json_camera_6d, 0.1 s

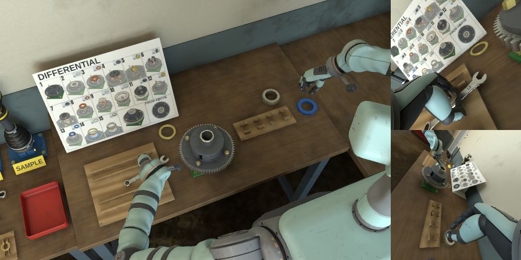R 360 -124 1216, 1 52 85, -97 -20 13, 0, tips 12 30 105, 13 48 106, 5 37 63. L -157 135 1293, 3 47 88, 58 71 -40, 5, tips 14 -27 91, 15 -52 92, 5 -37 63. Base. Camera 1180, -1 -52 -85
{"right": {"position": [0.360, -0.124, 1.216], "rotation": [-0.234, 0.831, -0.504, -0.972, -0.195, 0.131], "gripper": 0.000, "thumb": [0.012, 0.030, 0.105], "index": [0.013, 0.048, 0.106], "middle": [0.005, 0.037, 0.063]}, "left": {"position": [-0.157, 0.135, 1.293], "rotation": [0.812, -0.527, 0.249, 0.583, 0.710, -0.396], "gripper": 0.005, "thumb": [0.014, -0.027, 0.091], "index": [0.015, -0.052, 0.092], "middle": [0.005, -0.037, 0.063]}, "base": [0.000, 0.000, 0.000]}

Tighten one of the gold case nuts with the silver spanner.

{"right": {"position": [0.359, -0.124, 1.216], "rotation": [-0.234, 0.831, -0.505, -0.972, -0.195, 0.131], "gripper": 0.000, "thumb": [0.013, 0.031, 0.104], "index": [0.013, 0.048, 0.105], "middle": [0.005, 0.037, 0.063]}, "left": {"position": [-0.156, 0.139, 1.297], "rotation": [0.812, -0.527, 0.250, 0.582, 0.703, -0.408], "gripper": 0.000, "thumb": [0.015, -0.029, 0.091], "index": [0.016, -0.048, 0.092], "middle": [0.005, -0.037, 0.062]}, "base": [0.000, 0.000, 0.000]}
